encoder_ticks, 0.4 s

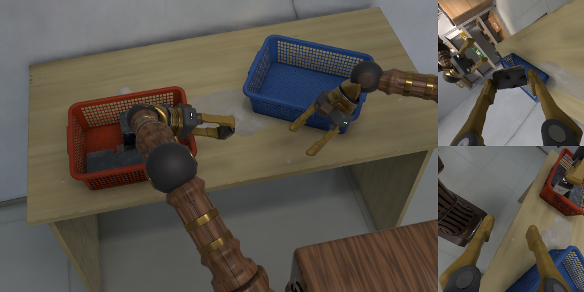R joints 112 28 78 90 138 56 -58, 469 21 186, -10 66 -75, 95 28 12, 62. L joints 134 19 -3 77 51 -78 -53, 548 210 186, 6 -88 -47, 30 46 -84, 60. Torso joints 227. Camera -302 338 1239, 60 -8 -80, -19 -98 -4
3319,2361,2933,3077,3617,2690,1384,62,3574,2269,2012,2919,2628,1156,1449,60,227

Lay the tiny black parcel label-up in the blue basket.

3299,2388,2951,3069,3685,2655,1467,62,3563,2312,2064,3000,2726,1151,1534,52,227
